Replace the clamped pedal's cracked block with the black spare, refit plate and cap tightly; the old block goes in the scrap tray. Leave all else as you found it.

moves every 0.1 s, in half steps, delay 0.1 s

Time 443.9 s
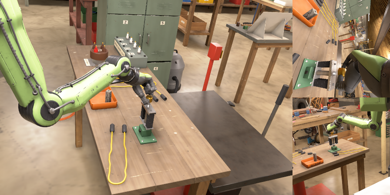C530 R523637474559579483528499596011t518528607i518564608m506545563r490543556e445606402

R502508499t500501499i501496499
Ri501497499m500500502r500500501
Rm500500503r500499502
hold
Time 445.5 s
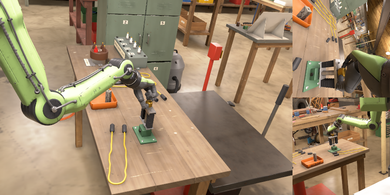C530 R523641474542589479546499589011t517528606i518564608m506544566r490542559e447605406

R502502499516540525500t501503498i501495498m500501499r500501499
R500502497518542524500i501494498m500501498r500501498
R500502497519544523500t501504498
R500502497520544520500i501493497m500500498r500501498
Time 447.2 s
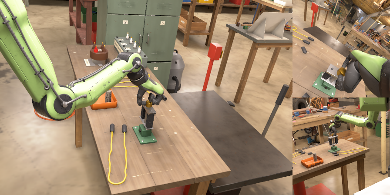C530 R521641474499600503594500533011t518529607i518564608m506545563r490543556e452603408

R497498500499492496500t500499500i500501500
R497498500499486491500
R496500498498482487500t500498500i500502500
R493502497498478484500t500499500i500500499
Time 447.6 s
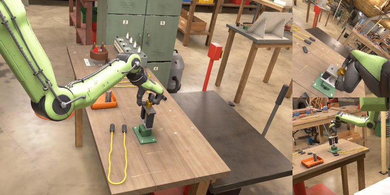C530 R521641474503600502592496539013t518528607i517566609m506545563r490543556e451604405

R493502497498474480500t499495500i499505499m500500501
R493504497499472478500t499496500m500499504r500499503
R494502499500476480500t498491500i499510498m500500506r500499505
R494502499501480482500t499497500i499506499m500500506r500499505
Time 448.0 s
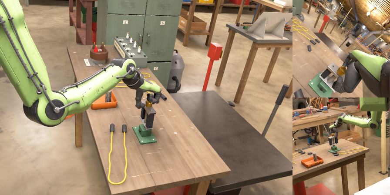C530 R521641474518598503581484556020t517523607i517572608m506544565r490543558e447605400

R496502498502484486500t499495500i499507499m500500506r500499505
R499502498502490489500i500502500m500499505r500499504
Ri500500501r500498504
Ri500498500m500500502
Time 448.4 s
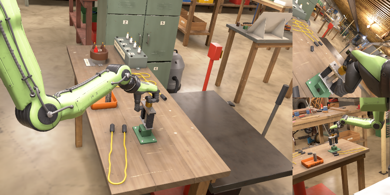C530 R521642473527596506573476564029t516517607i516579607m506544573r490541564e445606396

R498500501500500500500i500499500
hold
hold
hold
R497500482500502500500
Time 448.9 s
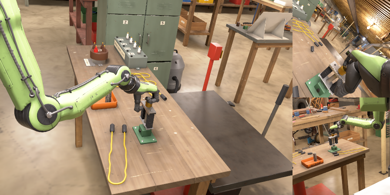C530 R521642474527596506573476564029t516517607i516578607m506544574r490540566e445606396

R494500467
R490502465500502500500
R486502471i500496500
R480500475i501494499
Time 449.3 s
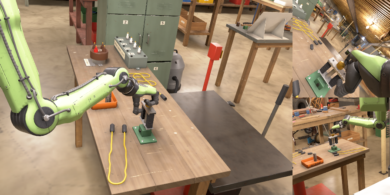C530 R519642468527596505574475563031t516517607i515583608m506544574r490540566e445605390

R473500483500498500500i501492499
R469500498500494500500i501493498
R471500511500494500500i501495499
R477502526500492500500
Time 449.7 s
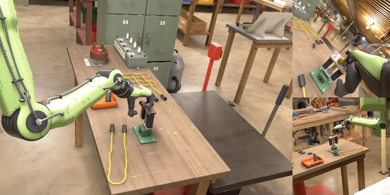C530 R514641465527596507573475564028t516517607i516575607m506544574r490540566e441605386

R487504537
R500506537498496501500
R511506532i499503501
R518506521i499505502
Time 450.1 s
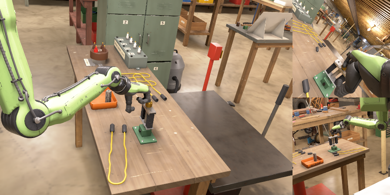C530 R513641472527596507571475566026t516517607i517572606m506544574r490540566e441606392

R524504512498502501500i499506502
R527504500498504501500i498507503
R529504486498506501500i498508503
R529506472498508501500i497509503
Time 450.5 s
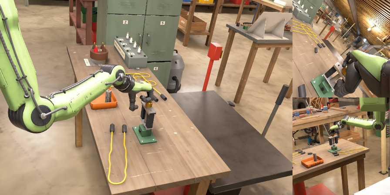C530 R517641474528596506572475565029t516517607i518578608m506544574r490540566e443606395

R522506462i497504501
R504504465501506502500i498500500
R488500474i499497499
R478498486500498500500i500496499
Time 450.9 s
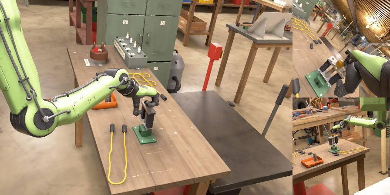C530 R519642466527596505574475562031t516517607i515582609m506544574r490540566e444605389

R476500490i501495499
R474502499500496500500i501494499
R472502513500492500500i501494499
R476502528500492500500i500496499
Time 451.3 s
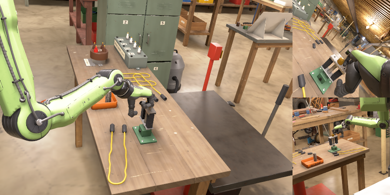C530 R514642465527596507573475564028t516517607i516576607m506544574r490540566e441605386

R484504539497492500500
R498506538
R512506531i499502501
R521504519498502501500i499503501
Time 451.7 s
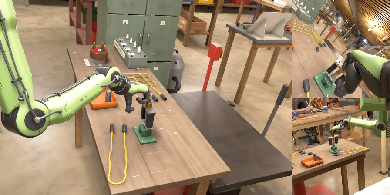C530 R513642472527596507570475567026t516517607i517572606m506544574r490540566e441607392

R524502510i499505502
R526504496500504500500i498507502
R528504484501506502500i498508503
R527504473500508503500i497506502
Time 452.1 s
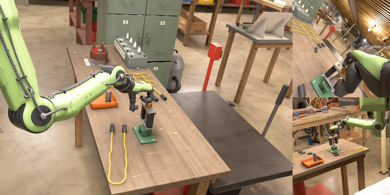C530 R517642474528596506572475565030t516517607i517580608m506544574r490540566e443606394

R517504465500508503500
R501504467i498498500
R490500475i499496500
R481498484500498500500i500495499
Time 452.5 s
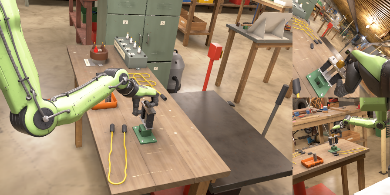C530 R519642467527596505574476562032t516517607i515583609m506544574r490540566e444605389

R476500488i500494498
R473498497500494500500i500493498
R470498510500492500500i500493498
R474500526500492500500
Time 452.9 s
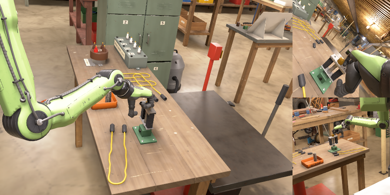C530 R514642465527596506573475564028t516517607i516576607m506544574r490540566e441605386

R484502539500492500500
R499506540
R512506531i499502501
R520504518498500501500i499503501
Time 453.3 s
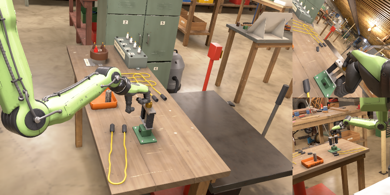C530 R513642472527596507571475566026t516517607i517573606m506544574r490540566e440607392

R523500508498502501500i498505502
R526502498500504500500i498507503
R531502488500506500500i497508503
R527504483i496509503
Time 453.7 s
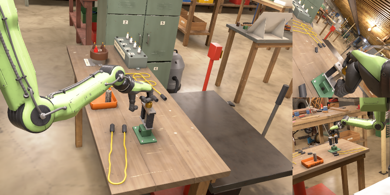C530 R517642474528596506571475565029t516517607i517578608m506544574r490540566e443606395

hold
Ri499500500
Ri499498499
R495498504i499497499
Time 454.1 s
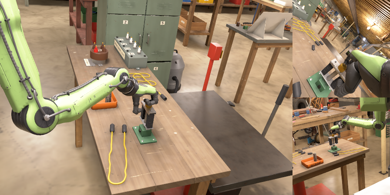C530 R519643471527596506573476564032t516517607i515583609m506544574r490540566e444606394

R498498504i500495498
R501498494i500494498
R504498482500504500500i500493498
R500498476i500493498
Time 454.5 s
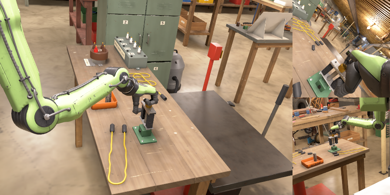C530 R520643471527596505573476563031t516517607i515582608m506544574r490540566e445605393

R493498473i500492498
R484498475i500492497
R475498479i501491497
R467498489502496499500i501491497
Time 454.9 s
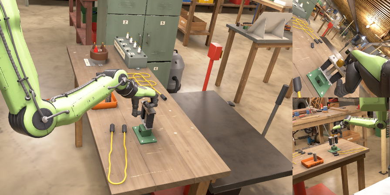C530 R518643466527596505574476563029t516517607i516578607m506544574r490540566e443605388

R468498504502494499500
R474500519499492498500i499498500
R485504531497492500500i499500501
R496506532i499501501
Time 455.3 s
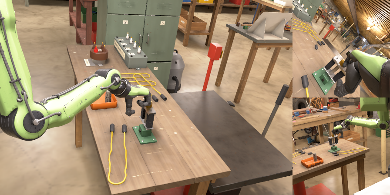C530 R512642468528596507571475566026t516517607i517572605m506544574r490540566e440606388

R507506530498498501500i498503502
R512506531i498505502
R512506531498498501500i498506502
R519502523500500500500i498506502
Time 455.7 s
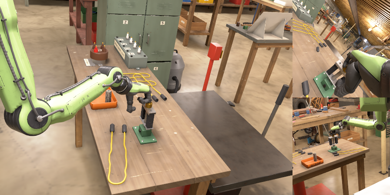C530 R514643474527596507570476567028t516517607i516575607m506544574r490540566e441607395

R533500511500504500500
R533498498500506500500i500501500
R522500489500506500500i500499500m500500501
R511502487
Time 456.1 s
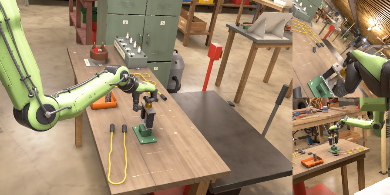C530 R520642475527596506572475565029t516517607i516578608m506544573r490540566e445606397

Rm500500502
hold
R500502500
hold
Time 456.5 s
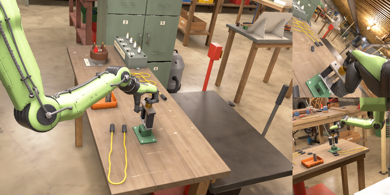C530 R520642474528596506573475564028t516517607i516577608m506543574r490540566e445606396

R499502491498502501500
R497502475498504501500
R494500467
R488500469i500498499
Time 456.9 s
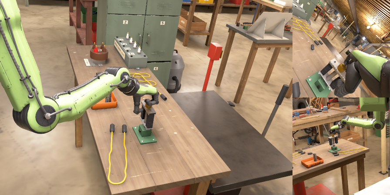C530 R520643470527596505574476563030t516517607i515581609m506544575r490540566e445605393

R491498474502502499500i501496498m500500499
R503498480502504499500i501493498
R513498501i501493498
R520498528500500500500i500498500
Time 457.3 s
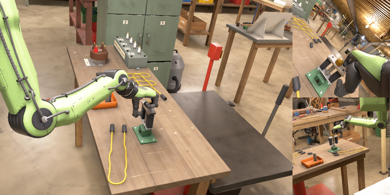C530 R520643466528596505575475562028t516517607i516576607m506544574r490540566e445604390

R517500537493494497500t501506500i501495501
R509498526483484493500
R501496514469472485500i501495500
R497496510459460478500i500497500
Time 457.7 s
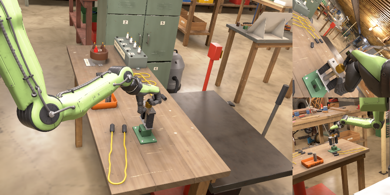C530 R523642472533594496566480573021t517522607i517571608m506544574r490540566e447605397

R495496511456450470500t499498499
R495498514458446466500t499504498i501493498m500500498r500500499
R495498514465452466500t500511496i502488494m500500497r500500497
R496500508474462472500t501515496i503485493m500500497
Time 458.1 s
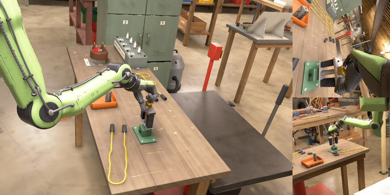C530 R523641474557581485532495595015t517525605i517567607m506544572r490540564e444606401

R495500504483474480500t501508498i502491496m500500497r500500497
Rt501509498i502491496m500500497r500500497
R496500501m500500497
Rt501514495i503484494m500500497r500500497
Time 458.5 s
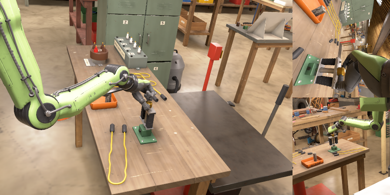C530 R524641474566574486520500598011t518529605i518565606m506544569r490540561e443607401

R497500500502506506500t501514494i503484493m500500497r500501497
R497502500503516515500t501515494i502483493m500500497
R499504498507528527500t501516492i501483491m500500497r500501498
R499504498511540536500r500501498
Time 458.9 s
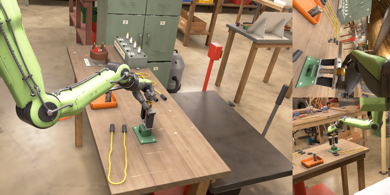C530 R523641474556581483531499595010t517529606i518564608m506544565r490541558e445606403

R502502499517550540500m500501498
R500502497518554539500
R499502498522554534500m500501499r500501499
R499502498525556531500
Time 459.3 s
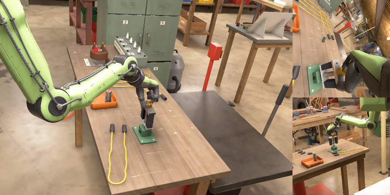C530 R523641474526595480563499578011t515529607i518564607m506545563r490542556e450604408

R499502498527558527500
R499502498528558524500
R497502500531558522500
R497502500534556520500
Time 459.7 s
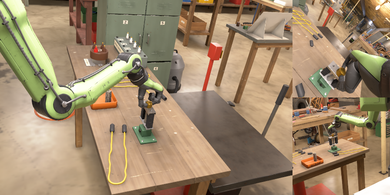C530 R522642474503600495589499545011t514529607i518564607m506545563r490543555e452603408

R496502501538554515500
R496502501541552512500
R497502502541546509500t506516492i503483492
R497502502536536506500
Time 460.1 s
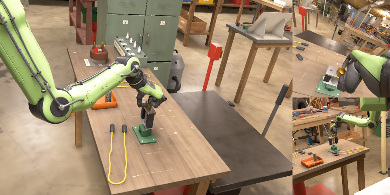C530 R521642474498597524599499510011t513529607i518565608m506545563r490543555e450604403

R498500504524522502500t504508496i502491496
R499498506511510502500t501500500i500499500
R499496506t500498500i500501500
Rt500496501i500503500
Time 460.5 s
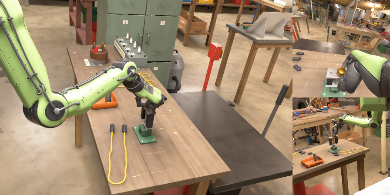C530 R521642475500594534600500501011t513529607i517566608m506545563r490543555e449605401

Rt500495500i500504499
Rt500495500i499505500m500499503r500499503
R500498497t502497500i499504500m500499507r500499505
Rt503498500m500498507r500499505
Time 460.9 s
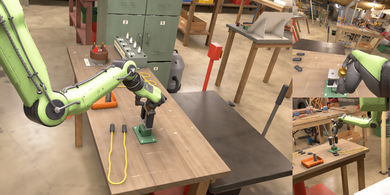C530 R521642475500594534600500500020t513523607i517571608m506544566r490542558e449605401

Rm500500506r500499506
R500500500493494500500t502502499i500498499m500500505r500499506
R501498502479482498500t502507498i501493498m500500502r500499503
R501498504465466496500t501503499i500497499m500500502r500500502
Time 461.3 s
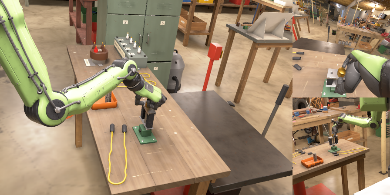C530 R521641475499596527600500506017t516525606i517569607m506543573r490540565e450604402

R501500504454448491500t501507498i501494498m500500499r500500499
R501500504452436485500t500498501i499502501m500500502r500500501
R500500503454430481500t500497501
R498500501460430475500t500496501
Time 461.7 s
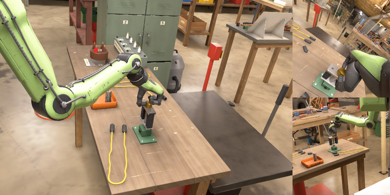C530 R521642474504600493588499548015t517526606i517568607m506543574r490540565e452604408

R498500501463428470500r500500501
R498502501469436471500t501504500i501495500
R498502501478450474500
R498500501487468482500
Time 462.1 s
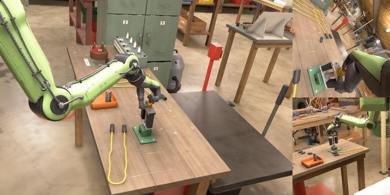C530 R523642474532593479557499582013t518527606i518566608m506543575r490540566e449605407

R498500501494486492500t499500500i500499500
R498500501501504502500t500506497i501492496m500500498r500500499
R500500500508520511500t501515493i503484491m500500497r500500497
R500500500515536521500t502521490i504479488m500500497
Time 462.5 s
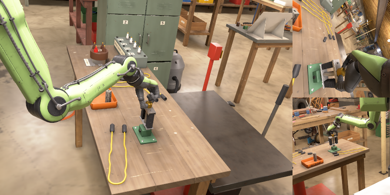C530 R523642474531593479557500582011t517528606i518565607m506543573r490540565e449605407

R499500498522550526500m500500497r500500497
R500500497527558527500t505522489i504478488m500500497r500500497
R499500496530562525500t506523488m500500497
R499502496535562521500m500500497r500500497
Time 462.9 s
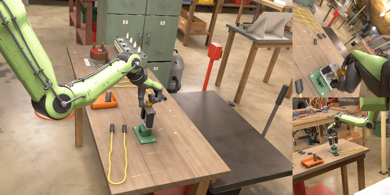C530 R522642474507599490585499553010t515529607i518565608m506543569r490540561e452604409

R498502497539562519500
R498502497538554515500t506523487m500500497r500501497
R497502500531542509500
R499502498522526506500t509523487m500500497r500501498
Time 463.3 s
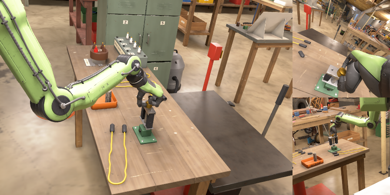C530 R521642475497599516598500518010t511529607i517565608m506543566r490541558e451604405

R499502498511512502500
Rm500501498r500501498
hold
hold
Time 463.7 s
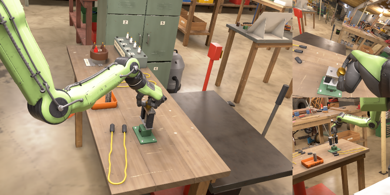C530 R521642474498598521599499512011t515529607i517565608m506544563r490542556e451604404

R498500504t503512494i502488495
Rt499500500i500499500m500499501r500500501
Rt500498500i500501500
Rt500497500i500503500
R498500501t500495501i500504500
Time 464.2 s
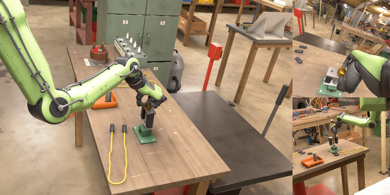C530 R521642475498598521599500512013t514527607i517567608m506543564r490542557e450604404

Rt500494500i499506500m500500502r500499502
Rt501496499m500500506r500499505
Rm500500506r500498506
Rt502499499m500500506r500499506
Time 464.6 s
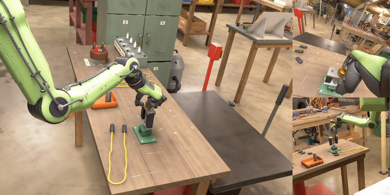C530 R521642475498598521599500512021t515522607i516572608m506543569r490541561e450604404

Rt501500500m500500504r500499504
Rt501500500m500500503r500500503
R502498499
R500496500m500501501
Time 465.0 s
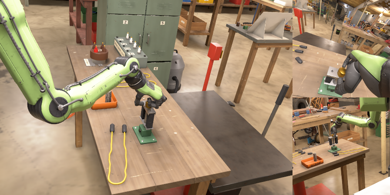C530 R521642475498598521599500512022t516521607i516573608m506543573r490540566e451604404

hold
R498488501t500497500i500503500m500500501
R497470500499502498500
R495452496495494494500t500496500i500504499
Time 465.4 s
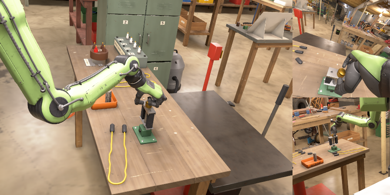C530 R521639475498598521599499512025t516519607i516575608m506543574r490540566e451604404

R486438495491480484500
R480438492491468477500
R474448492489462471500
R474456492490460470500
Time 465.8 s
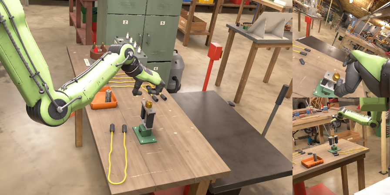C530 R518626473510598515593485533028t517517607i516577607m506543575r490540566e450604398

R474458492494462467500
R475464493498468470500
R478472494500476476500
R486482498499484486500
